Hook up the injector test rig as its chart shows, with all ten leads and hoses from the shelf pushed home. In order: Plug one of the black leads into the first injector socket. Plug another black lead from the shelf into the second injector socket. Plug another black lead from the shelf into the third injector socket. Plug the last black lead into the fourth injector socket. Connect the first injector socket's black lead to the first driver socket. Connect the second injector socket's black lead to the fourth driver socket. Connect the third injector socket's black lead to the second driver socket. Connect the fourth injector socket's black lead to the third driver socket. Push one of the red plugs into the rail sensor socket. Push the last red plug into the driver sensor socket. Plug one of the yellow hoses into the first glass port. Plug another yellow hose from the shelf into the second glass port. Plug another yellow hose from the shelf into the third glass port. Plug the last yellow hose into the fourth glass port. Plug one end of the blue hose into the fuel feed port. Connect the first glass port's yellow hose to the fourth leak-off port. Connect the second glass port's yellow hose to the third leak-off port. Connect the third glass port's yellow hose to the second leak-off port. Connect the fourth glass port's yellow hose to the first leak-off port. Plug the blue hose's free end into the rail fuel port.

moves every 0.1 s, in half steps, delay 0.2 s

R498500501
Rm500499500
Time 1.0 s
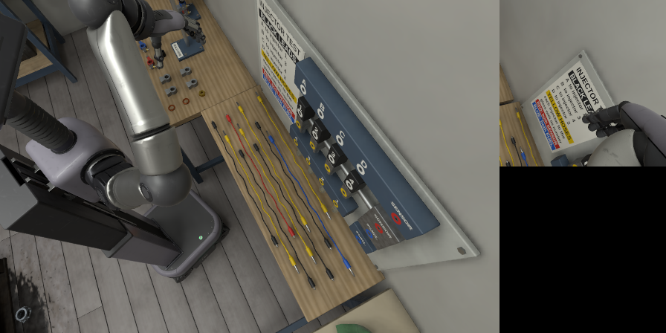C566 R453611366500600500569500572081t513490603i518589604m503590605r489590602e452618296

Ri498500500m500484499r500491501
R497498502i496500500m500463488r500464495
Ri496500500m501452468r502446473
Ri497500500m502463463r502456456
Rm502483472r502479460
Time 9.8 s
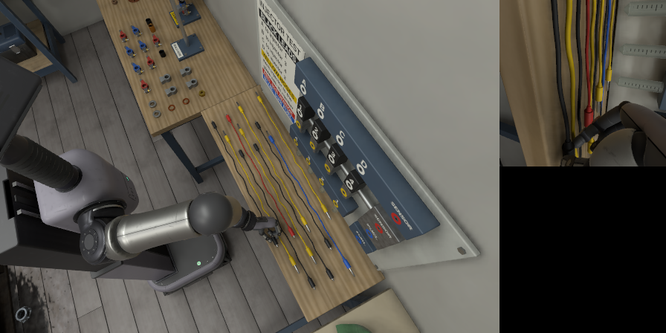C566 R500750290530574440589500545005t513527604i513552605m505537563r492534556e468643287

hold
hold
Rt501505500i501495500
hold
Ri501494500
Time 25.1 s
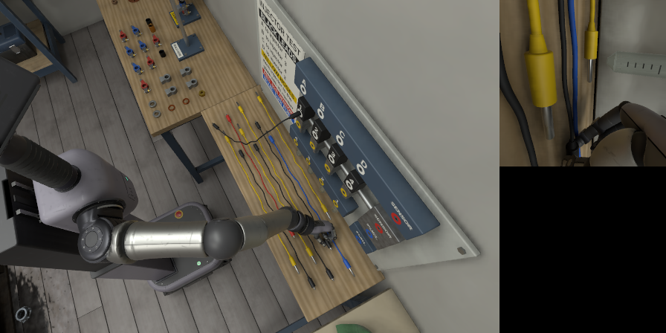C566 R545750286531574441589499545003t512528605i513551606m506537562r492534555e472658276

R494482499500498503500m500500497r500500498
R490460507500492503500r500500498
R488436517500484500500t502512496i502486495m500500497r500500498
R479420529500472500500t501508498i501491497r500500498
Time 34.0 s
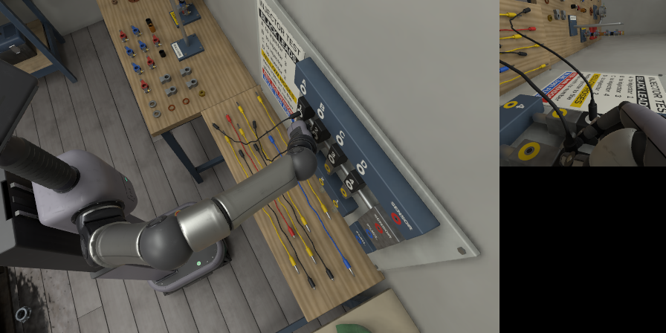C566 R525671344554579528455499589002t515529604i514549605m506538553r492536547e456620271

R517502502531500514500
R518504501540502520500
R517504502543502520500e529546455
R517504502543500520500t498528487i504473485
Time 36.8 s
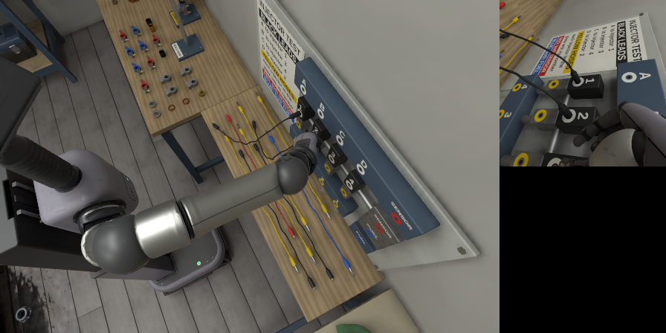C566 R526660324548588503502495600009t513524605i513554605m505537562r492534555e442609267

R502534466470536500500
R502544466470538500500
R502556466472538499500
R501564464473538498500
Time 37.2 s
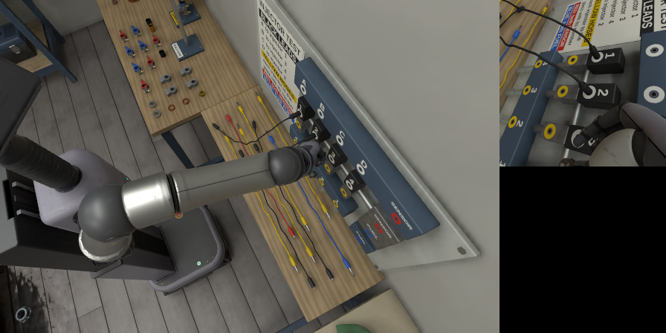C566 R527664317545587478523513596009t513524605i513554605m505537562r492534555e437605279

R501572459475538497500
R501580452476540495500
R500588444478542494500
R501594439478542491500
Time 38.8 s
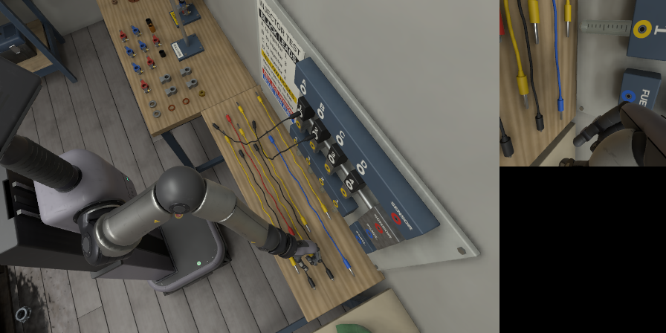C566 R526725264526573437588509547009t513524605i513554605m505537562r492534555e457625294

R501522474505502494500
hold
hold
hold
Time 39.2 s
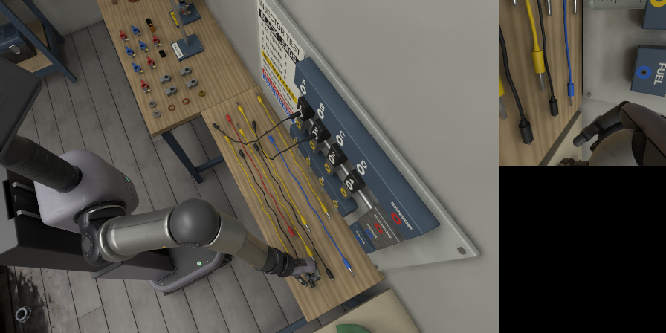C566 R526732256530574440590500544009t513524605i513554605m505537562r492534555e463631280

R501510504
R502526506498500501500
R504552512498498501500
R505570514
R508576507
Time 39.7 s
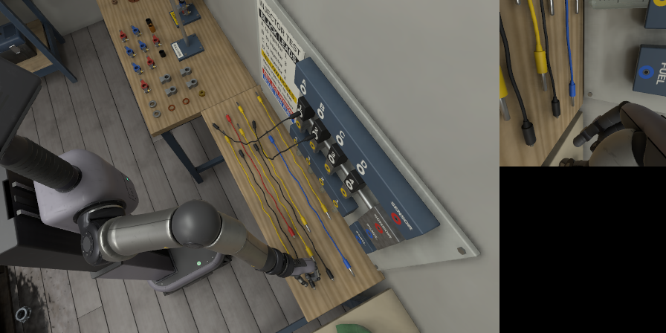C566 R527734256530574440590499544009t513524605i513554605m505537562r492534555e464633280

R508570497
R507552492
R504534492
R501516494
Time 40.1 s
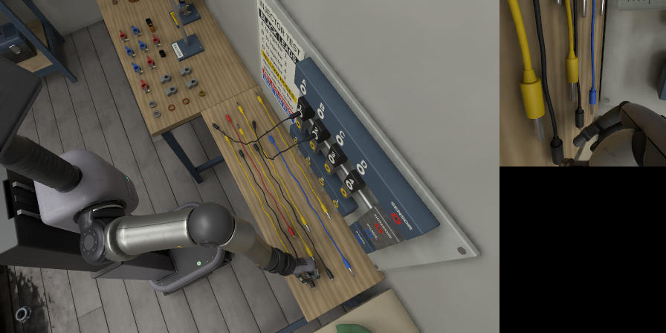C566 R528747257530574440589500545009t513524605i513554605m505537562r492534555e469644281

hold
R498508497500500503500i500501500
hold
hold
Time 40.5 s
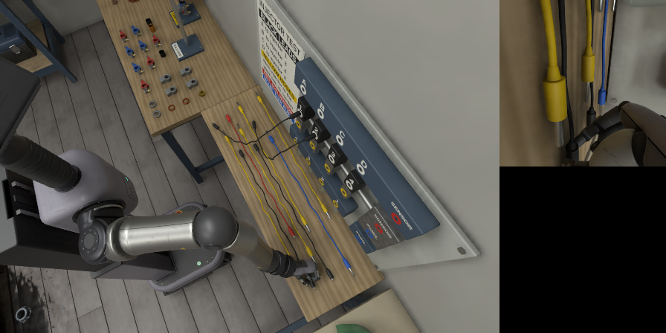C566 R529750256531574440589499545008t512524604i513554605m505537562r492534555e470648280

Rt501504500i500497500
Rt501505500i500496500
hold
Rt501505500i501495500
Rt501505500i501494500
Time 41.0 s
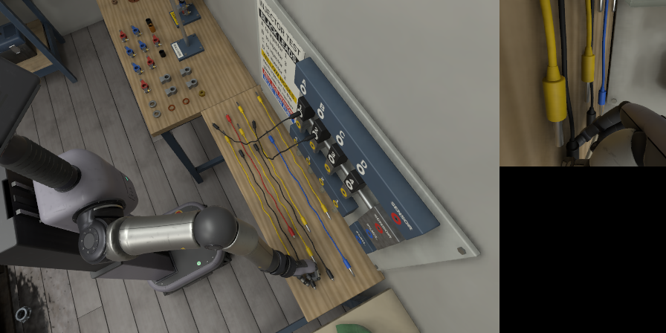C566 R529750256531574440589499545005t512527605i513554605m505537562r492534555e470648280

Rt501500500i501496500
Rt501506498i501493498m500500499
Rt502512495i502488495m500500497r500500498
R496506495t502516494i503483493
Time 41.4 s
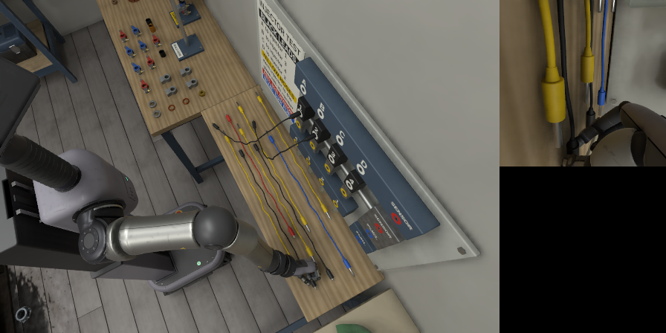C566 R529750256531574440589499545003t512528605i513552606m505537562r492534555e470648280

R495496496m500500497r500500497
R494484499500498503500m500500497
R497460510500492503500r500500498
R499434526498484501500t501511496i502486495m500500497r500500498
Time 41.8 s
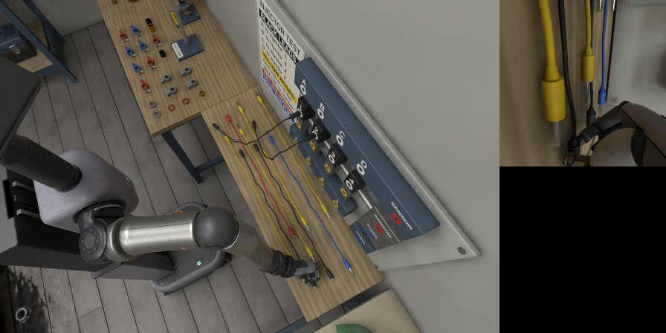C566 R529750256530574440589500545001t512531604i513552605m505537559r492534553e470647280

R498414544500472500500t501507498i502490497r500500498
R498406557501464502500t500505499i501492498m500500498r500500498
R498404564501458502500m500500498r500501498e458416464
R500404566500456503500t501507498e454422459
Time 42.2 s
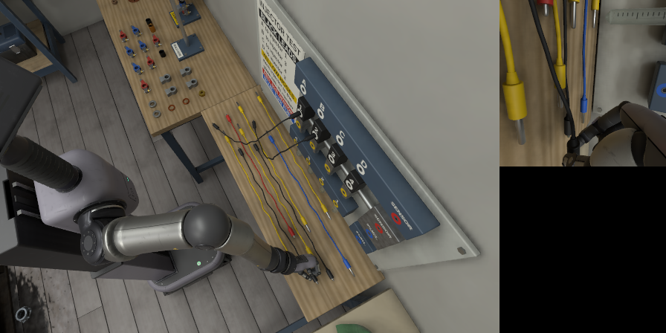C566 R529739261536574444584501555002t512530604i513552605m505537556r492534551e467639280

R499406568500456503500t501509497
R499406571500456503500t501508498i501493498r500501499
R500410573501456502500
R498412574501456502500
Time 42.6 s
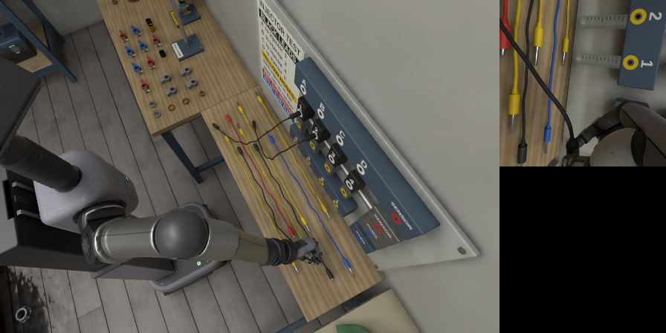C566 R530723272548575455566502575002t512529604i513551606m505537555r492535549e459625273

R500416576501456502500
R500418576500456503500
R498420577500454503500
R497422575502454503500
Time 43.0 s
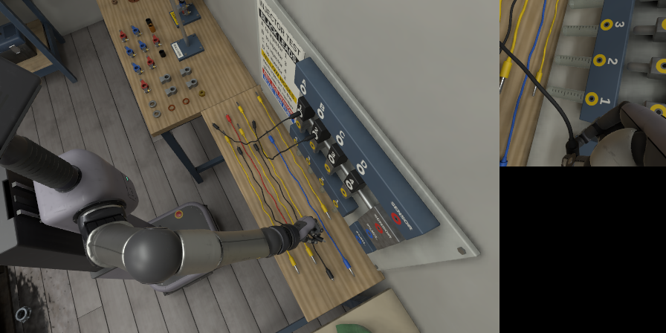C566 R530708286558576470544502590002t512529605i513551606m505537554r492535548e451617264

R496424571502456503500t501508497
R495426566501456502500t501510497i501491497m500501499
R492430562501456502500t501512496i502489496r500501499
R488434560501456502500t501513496i502487496
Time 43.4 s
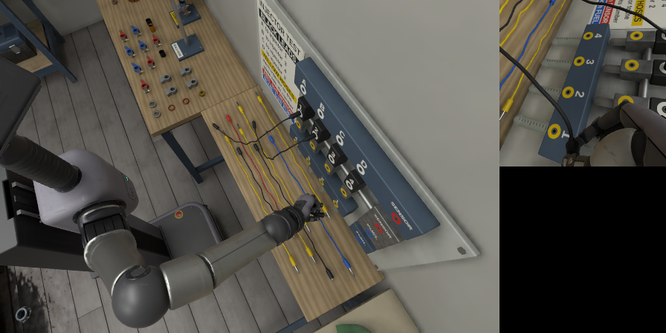C566 R530695299562577486519502598002t512529605i513551606m505537554r492535548e448620249

R484438552502456503500t502514495i503486495m500500499
R482440549502456503500t502516494i503485494
R478444544502454503500t502514495i502486495
R479446541501454502500t502512496i501488496
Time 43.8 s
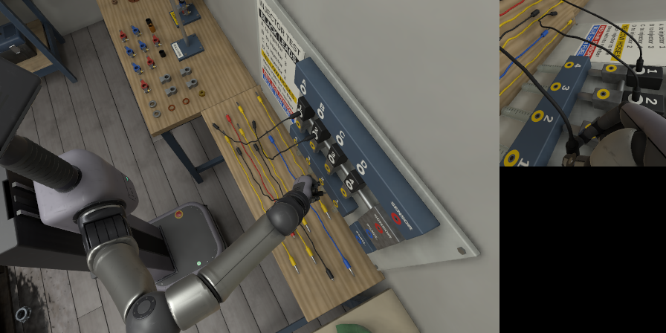C566 R528684310562578503492502600002t512530604i514551606m505538553r492536547e450630239

R482450539501456502500t501507498i500493498
R489456538501462502500
R502466536501470502500m500500501
R511478532501480502500
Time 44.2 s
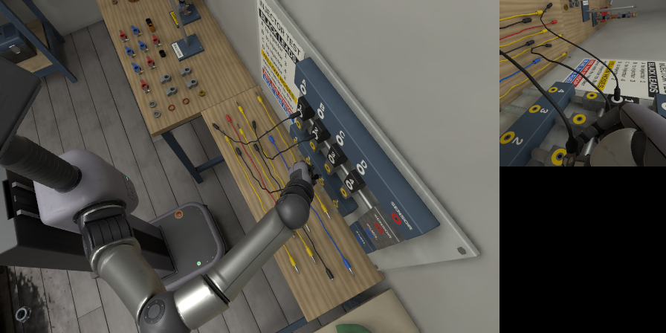C566 R525675317558579520466501594002t512530604i513551606m505538553r492536547e453635239

R513488520
hold
hold
hold
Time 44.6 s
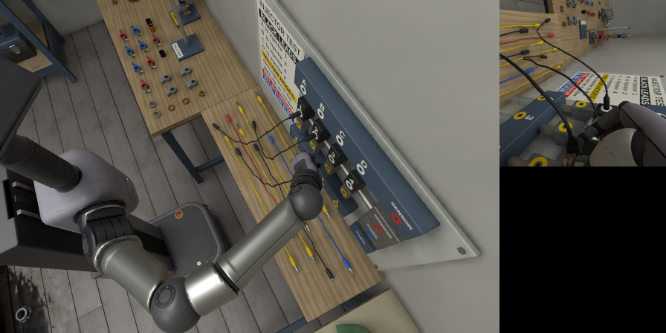C566 R527671322555579527455500589002t512529604i513551606m505538554r492536547e457636245

hold
hold
R510498507498502501500
R522498513
R531498517498502501500
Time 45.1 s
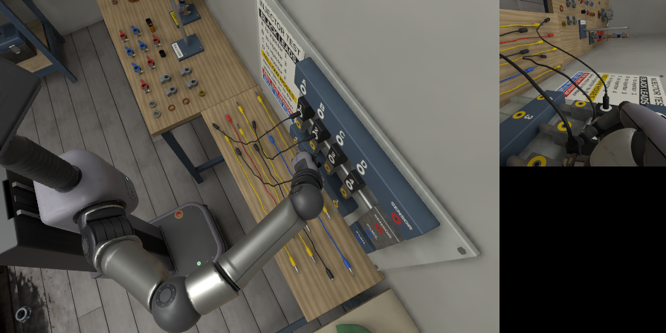C566 R527671322555579527455500589002t512529604i513551606m505538554r492536547e457636245

R528498517
R518498511
R509498506503500500500
R504500502513500508500
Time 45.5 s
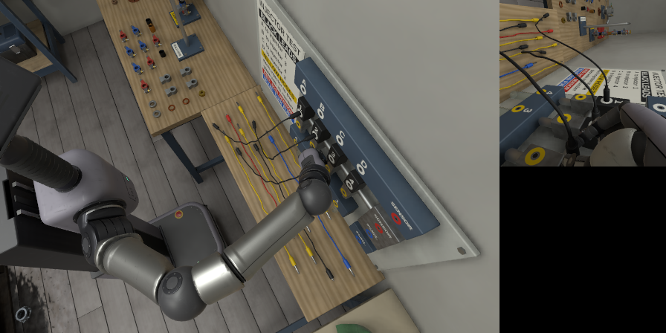C566 R532671324554580526456500590002t512529604i513551606m505538554r492536547e460635250

R504500499528500514500
R506502498537500519500t501509497i501491497
R506502498540500520500t501510496i501489496
R506502498540500520500t501512496i502488496m500500499
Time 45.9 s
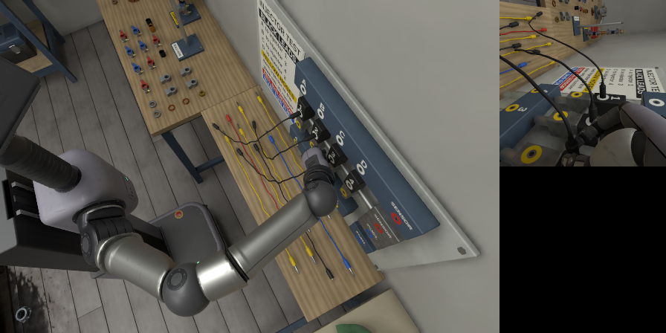C566 R533671325551580532456493590002t513529605i513551606m505538554r492536547e461638251

R504500499539500518500t501513495i502487495
R504500499528502514500t501515495i502485495
R503500500i502485494
Ri503485494
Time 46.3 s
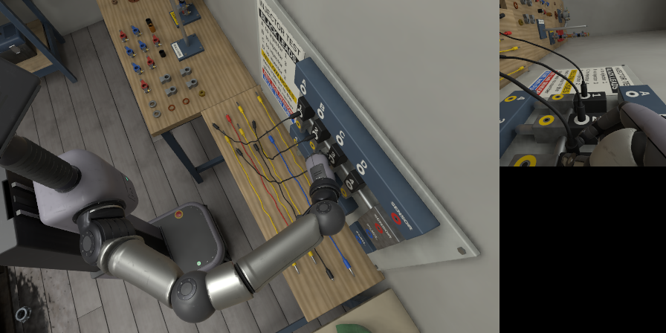C566 R533671325542576550459467585002t513530604i513551605m505538553r492536547e463645248

hold
hold
hold
hold
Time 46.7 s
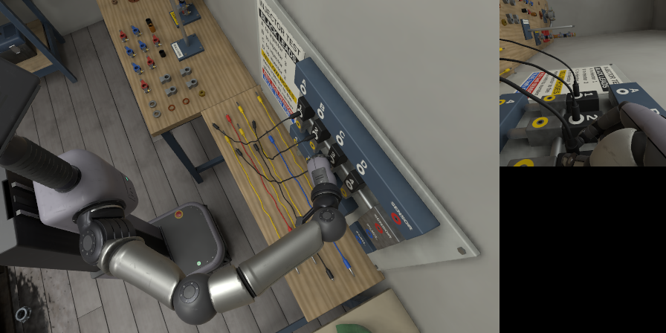C566 R534671324540573555461460583002t513530604i514550605m505538553r492536547e463647247

R499498506487500492500
R500498507472500486500t502523490i503479490
R500496510463500481500t503528487i504474487
R503498510459500479500t503529486
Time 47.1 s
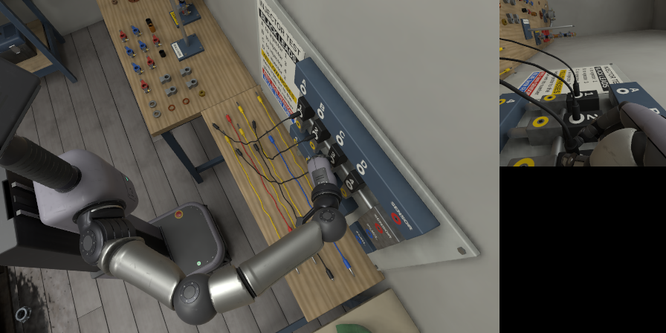C566 R534671324541574554460461583002t513529604i514550605m505538553r492536547e463647247

R503500510457500477500i505474487
R506500511456500478500
R506500511456500478500
R507500510460502480500
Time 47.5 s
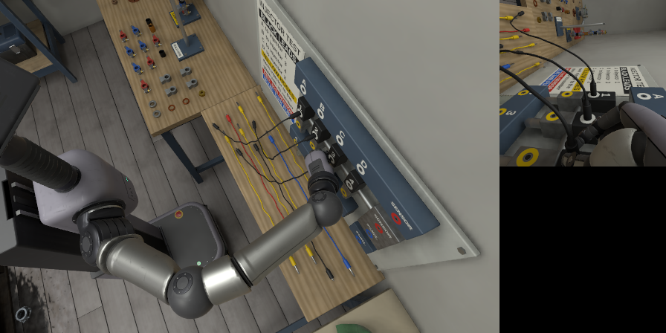C566 R534671325549579537457486589001t513530604i513550605m505538553r492536547e462640251

R506500508472502486500
hold
R508500504495500496500
hold
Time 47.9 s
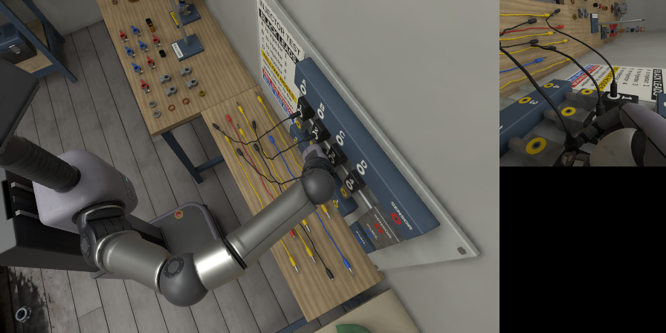C566 R534671325558579518457511589001t514530604i514550605m505538553r492536547e461633256

hold
R508500504512500506500
R510500503527500512500
R511500502539500518500
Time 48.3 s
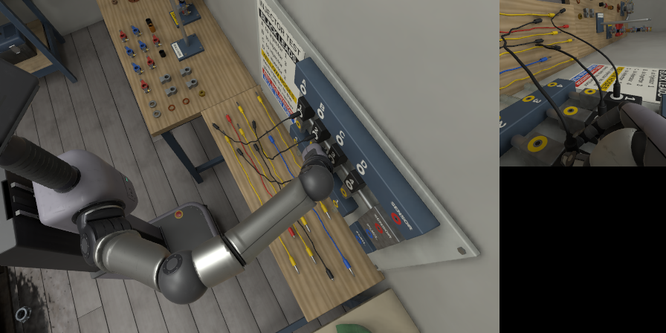C566 R534671325559579517457513589001t514530604i514550605m505538553r492536547e461632257

R513502500540502520500
R511502502541502521500
R511502502542502519500
R511504502543500520500
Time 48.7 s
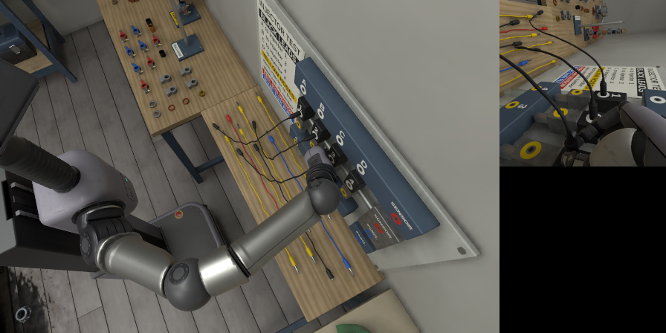C566 R534671325551580531456493590001t514530604i514550605m505538553r492536547e462638253

R511504502538500517500
R509502506515500506500
R508500507488500494500
R506500511468500484500
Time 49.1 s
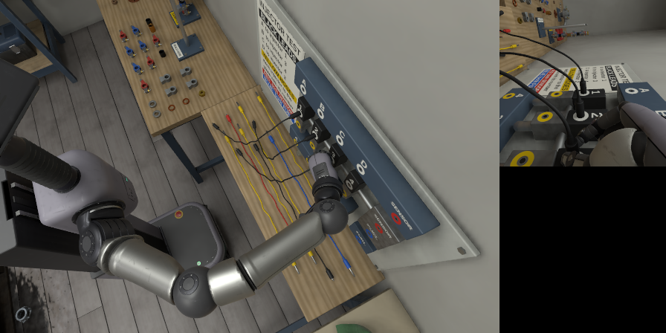C566 R535671325542576550459467585001t514531604i514550605m505538553r492536547e464645250

R506500511460502480500t501527487i505473486
R506500511457502477500
R507502510456502478500
R508502511456500478500
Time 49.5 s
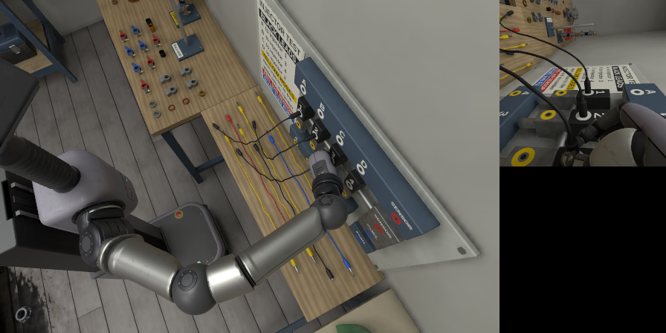C566 R535671326546578542457479588001t514530604i514550605m505538553r492536547e464642252

R510502510460502480500
R509502508471502485500
hold
Rt499528486
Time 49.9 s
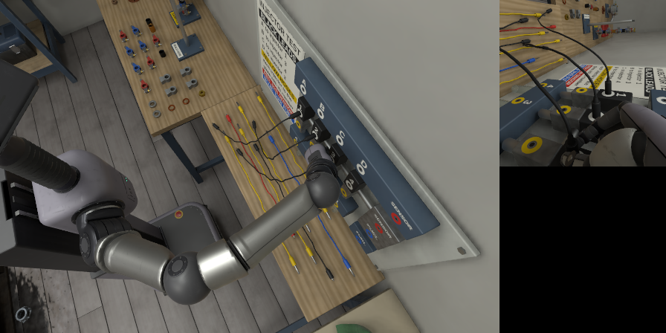C566 R535671326556580522456506590001t515530604i513550605m505538553r492536547e462634257

R511502504
hold
Rt499521491i504479491
R507502502t499508498i501493498
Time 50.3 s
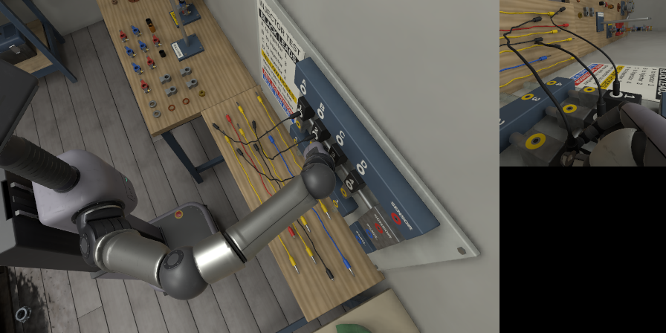C566 R535671326559579516457514589001t514530604i513550605m505538553r492536547e461632258

R501500502t500499500i500501500
Rt500498500i500502500
R500498500t500497500i500503500
R488484497i500502500
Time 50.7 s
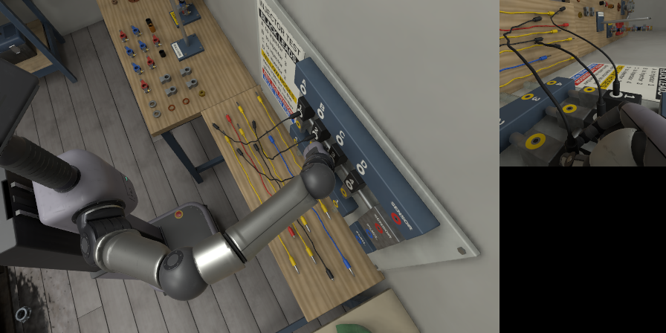C566 R535671326559579516457514589004t515529605i513552605m505538553r492536547e461632258

R474466492500502500500
R476452478502514499500
R485452464503528498500t500498500m500499504r500499503
R500470450504540495500t499498500m500498506r500498505
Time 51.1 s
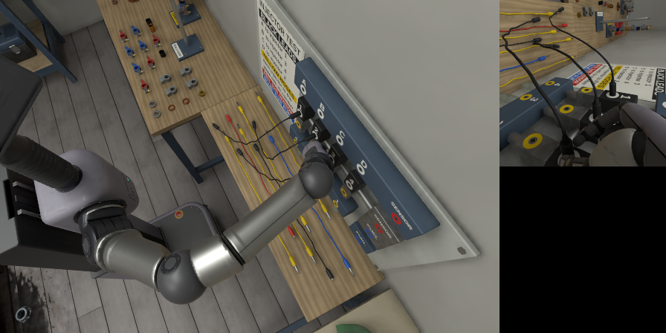C566 R533668325559579516458514590007t514526605i513554605m505538553r492536547e460631256

R508498441505544494500m500499507r500498506
R512532436505546494500t499499500r500499505
R511560429506546495500m500501503
R509582426505546496500m500500502r500500502
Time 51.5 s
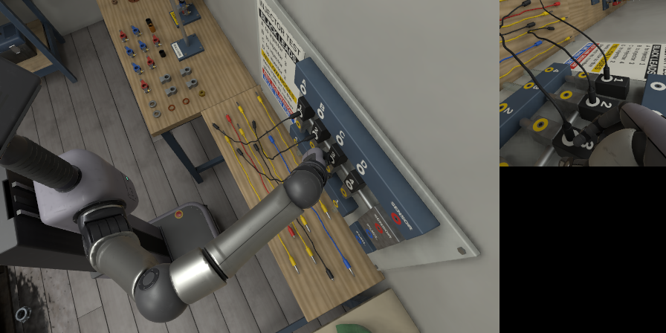C566 R534664316564577503480512597008t514525605i513554605m505536559r492534553e454626250

R509594423505546496500m500500502
R508598424504546495500t499500500
R508600424504546495500
R507600427504546495500
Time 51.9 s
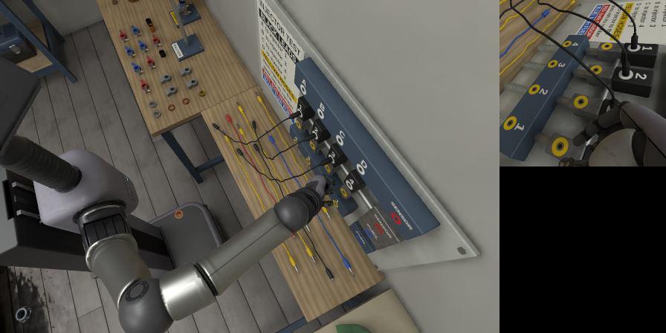C566 R536678302564576488508509599008t513524605i513554605m505536562r492534555e449624244

R506598428504546495500
R506592432504546495500
R508586434504546495500
R508580441504546495500
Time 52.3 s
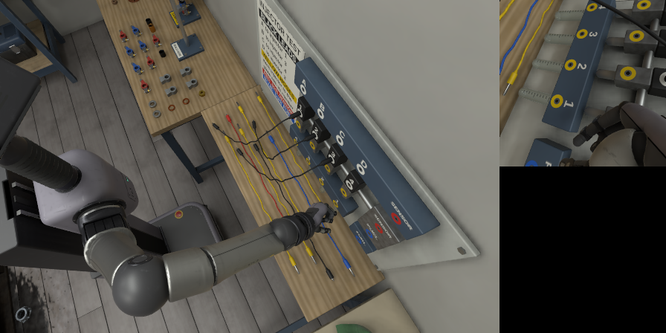C566 R537696288561574472535506594008t513524605i513554605m505536562r492534555e448618253

R509574446502546496500
R508570451502546496500
R508568454502546496500
R507566457502546496500
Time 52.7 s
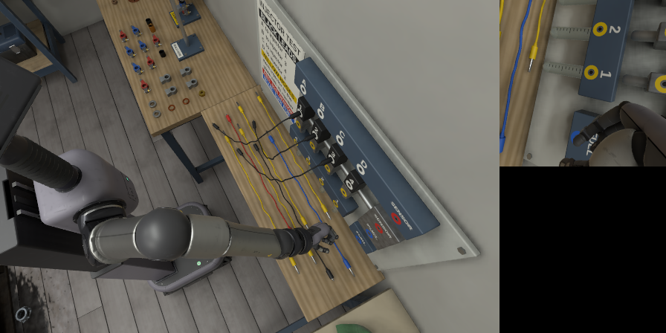C566 R539710277553574458559503580008t512524605i513554605m505536562r492534555e454618273

R507564457502546499500
R510564457502546499500
R510562457502542499500
R509554463502532499500
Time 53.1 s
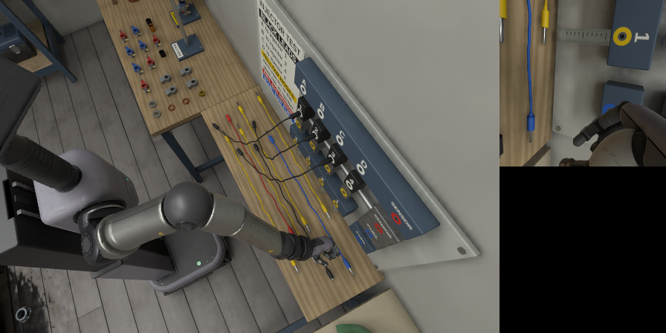C566 R540722269540574446579501561008t512524605i513554605m505536562r492534555e461627287

R507542470502522499500
R504524482
R501510492
hold
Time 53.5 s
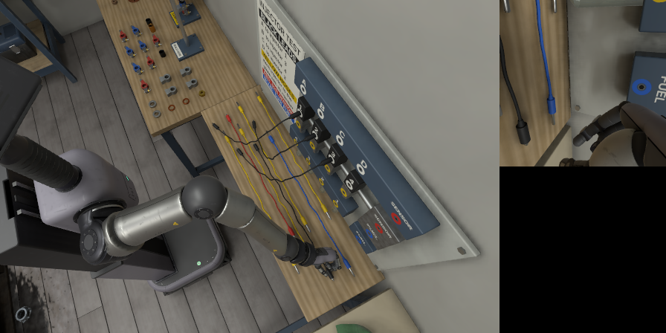C566 R542732262530574440589500545008t512524605i513554605m505536562r492534555e465639294

hold
hold
R500508503
R500524507
R502550513500498500500
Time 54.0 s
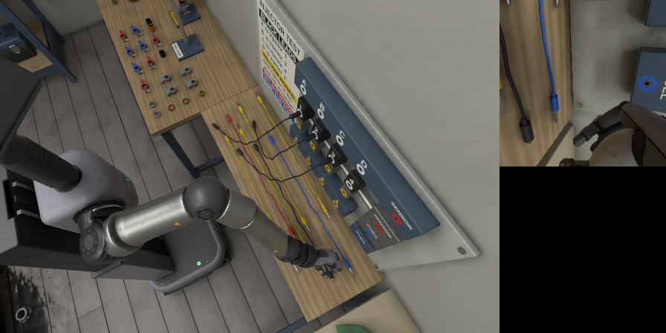C566 R542733262530574440590500544008t512524605i513554605m505536562r492534555e466641295

R504570515
R506576508
R506570498499498498500
R506552491
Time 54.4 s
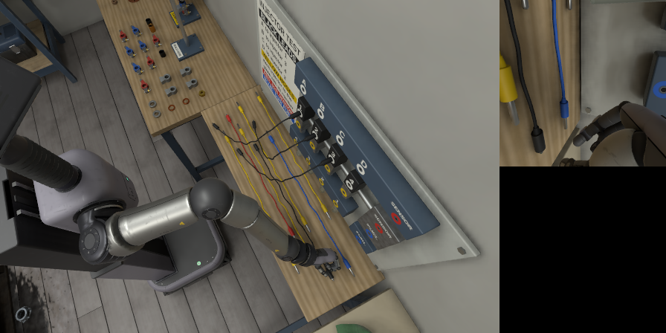C566 R543740263530574440589500545008t512524605i513554605m505536562r492534555e467647296

R503534490
R501516494
R499506498
Ri500501500
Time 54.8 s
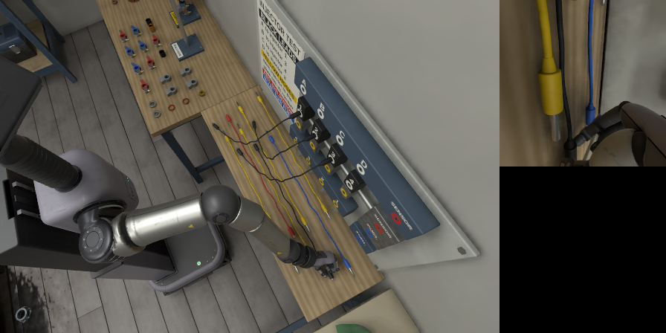C566 R544750262531574440589500546008t512524605i513554605m505536562r492534555e470657295

Rt501499500
hold
Rt501505500i500498501
Ri500497501
Rt501506500i500496500
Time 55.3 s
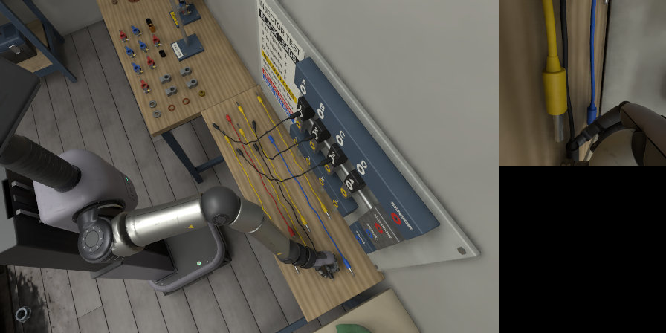C566 R544750262532574440589499546008t511524604i513554605m505536562r492534555e470658295

Rt501506500i501494500
Rt501502499i501497499
Rt501507497i501491497m500500499r500500499
Rt502513495i503486495m500500497r500500497
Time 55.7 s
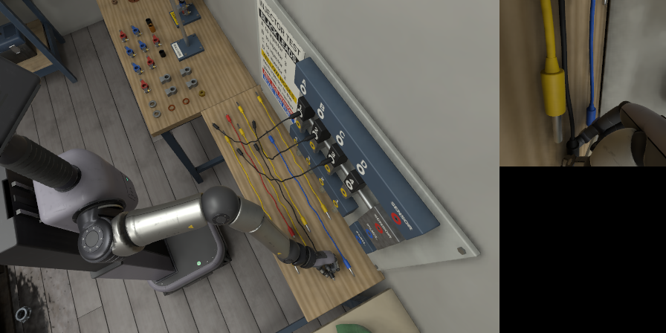C566 R544750262532574440589499546003t512528605i513552606m505536562r492534555e470658295

Rt502515494i503483493
R495504496t502514495i503483494m500500497
R495494496m500500497r500500498
R494480499500500503500r500500498
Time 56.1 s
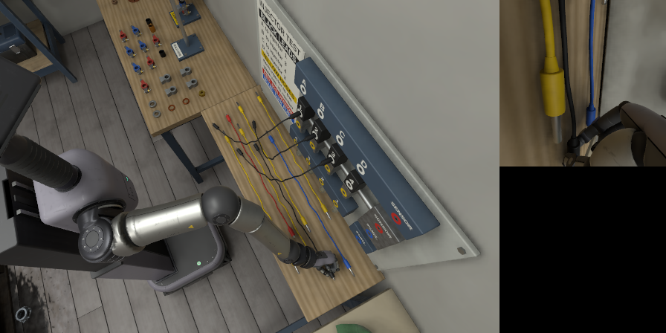C566 R545750262532574440589499546001t512530604i513551605m506536559r492534553e470658295

R495456506500492503500m500500497r500500498
R493432518501484502500t501509497i502488496r500500498
R489414528501472502500t501505499i501492498m500500497r500500498
R488406537501464502500r500501498
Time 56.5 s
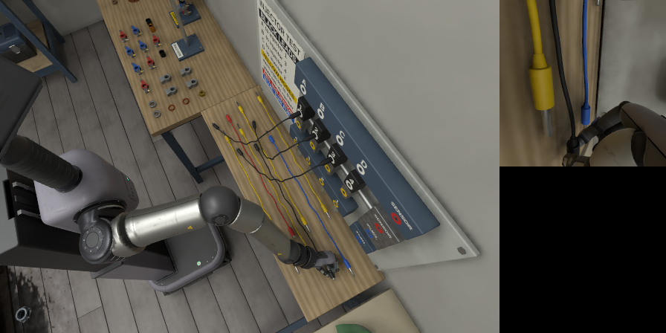C566 R544746263532574441588500548001t512530604i513551605m506537556r492534550e470654294

R487402542500458503500t501506498m500501498
R487402542500456503500t501509497i501492497
R485404544500456503500t501511496i501491496r500501499
R487406542501456502500t501513496i502489496
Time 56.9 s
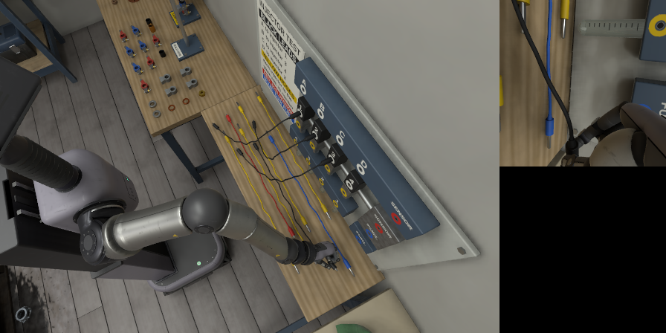C566 R543731269543575449576501565003t512528604i513550606m506537554r492535548e466638287

R487410542501456502500t501514496i502487496
R488412544501456502500t502515495i503485495m500500499
R487416545501454502500i503484494
R487420545500454503500
